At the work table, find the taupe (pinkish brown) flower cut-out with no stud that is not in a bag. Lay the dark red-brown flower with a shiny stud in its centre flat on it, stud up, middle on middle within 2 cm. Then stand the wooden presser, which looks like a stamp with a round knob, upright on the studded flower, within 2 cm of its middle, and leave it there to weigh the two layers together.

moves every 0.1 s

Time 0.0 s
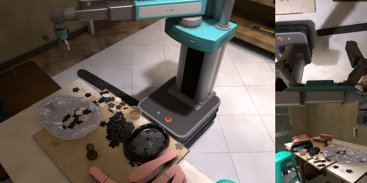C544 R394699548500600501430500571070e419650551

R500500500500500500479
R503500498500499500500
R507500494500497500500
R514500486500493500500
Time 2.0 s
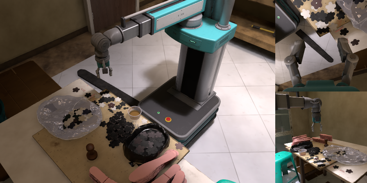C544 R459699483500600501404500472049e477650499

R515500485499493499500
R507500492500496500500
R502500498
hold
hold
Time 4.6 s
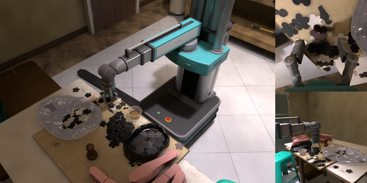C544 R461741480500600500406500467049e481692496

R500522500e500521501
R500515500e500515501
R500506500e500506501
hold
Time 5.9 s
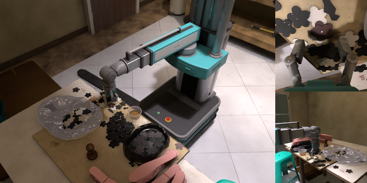C544 R461747486500600500405500468049e481698501

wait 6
R500504500e500504501
R500511500e500511501
R500517500e500517501
R500517500e500517501
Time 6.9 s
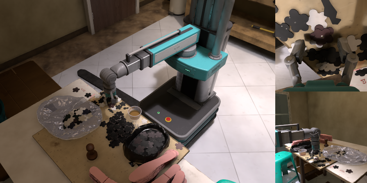C544 R461752486500600500405500468049e481703501

R500512500e500512501
hold
hold
hold
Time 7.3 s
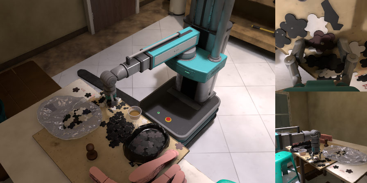C544 R461755486500600500405500468049e481706501

R500500500
hold
R500500500500500500495
hold
hold
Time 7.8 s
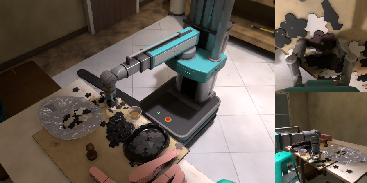C544 R461755486500600500405500468044e481706501

hold
R500500500500500500494
hold
hold
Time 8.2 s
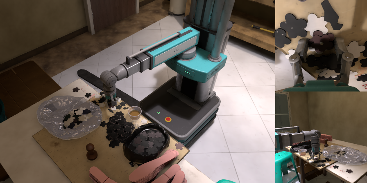C544 R461755486500600500405500468039e481706501

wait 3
R500499500
R500494500e500494501
R500485500e500486501
R500477500e500480501
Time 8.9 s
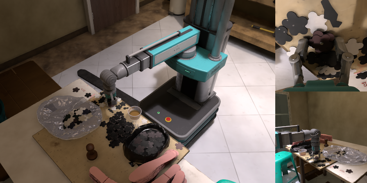C544 R461752486500600500405500468039e481703501

R500473500e500478501
R500471500e500478501
R500472500e500479501
R500472500e500479501
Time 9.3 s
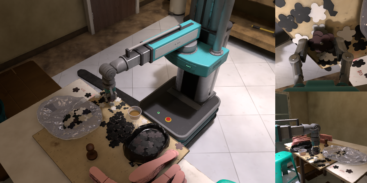C544 R461741486500600500405500468039e481693501

R500475500e500479501
R500483500e500483501
hold
hold
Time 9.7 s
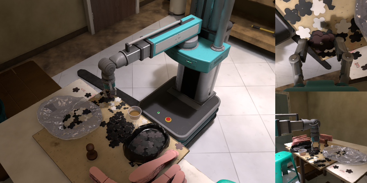C544 R461734486500600500405500468039e481686501

hold
hold
R505499497500501500500
R510499493500503500500
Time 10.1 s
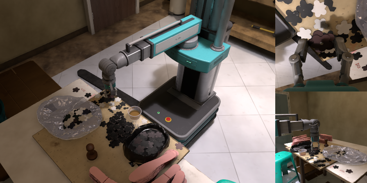C544 R463735485500600500405500469039e482686500

R519500486500507500500
R527500479500510500500
R534500474500512500500
R538500472499514500500
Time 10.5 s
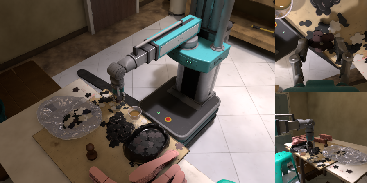C544 R475735475500600500401500485039e491686493

R540500470499515499500
R540499470500514499500
R540500470500514500500
R540500470500515500500
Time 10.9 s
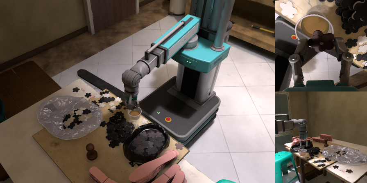C544 R493735461499600500400499507039e506686483

R540500470500515499500
R540499469500514499500
R540499469499514499500
R539500470499515499500
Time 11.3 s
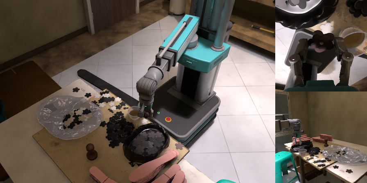C544 R511735447500600500404500529039e521686471

R539500470500515500500
R539500470500514500500
R540500470500514499500
R540500470500514499500
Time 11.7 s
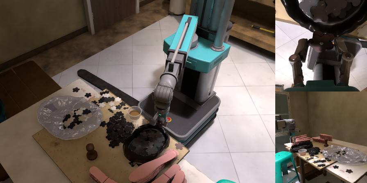C544 R528735434500600500413500549039e535686459

R540500469500514499500
R539500470500514499500
R535500473499513500500
R529500477499511500500
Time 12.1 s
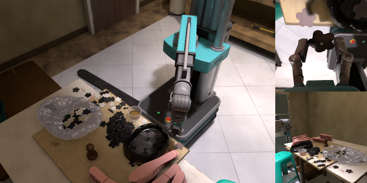C544 R545735421499600500425500566039e549686447

R521500484500508499500
R513500491500505499500
R505500496
hold
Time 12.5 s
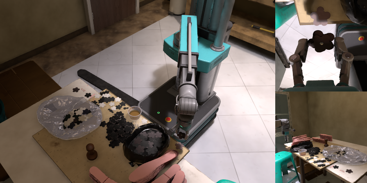C544 R549735417500600500429500571039e554686442

R500500500
hold
hold
R499500497
R498500495
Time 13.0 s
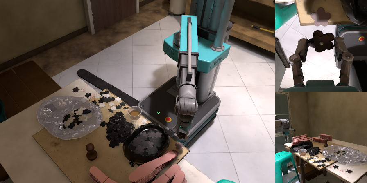C544 R549735416500600500429500571039e554686441

hold
hold
R500500500
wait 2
R500504500e500505500
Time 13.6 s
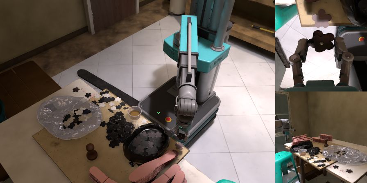C544 R549735416500600500429500570039e553686441

R500512500e500512500
R500521500e500519500
R500526500e500522500
R500528500e500522500
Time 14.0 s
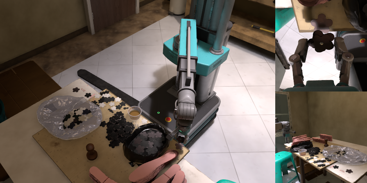C544 R549742416500600500429500570039e553693441

R500527500e500521500
R500528500e500521500
R500525500e500521500
R500519500e500519500
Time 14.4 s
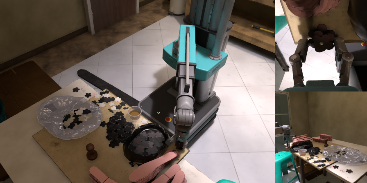C544 R549752416500600500429500570039e553703440

hold
hold
R500500500500500500496
hold
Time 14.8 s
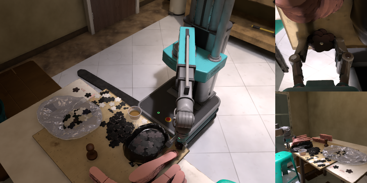C544 R549754416500600500429500570039e553706440

R500500500500500500507
hold
hold
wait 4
R500500500500500500510
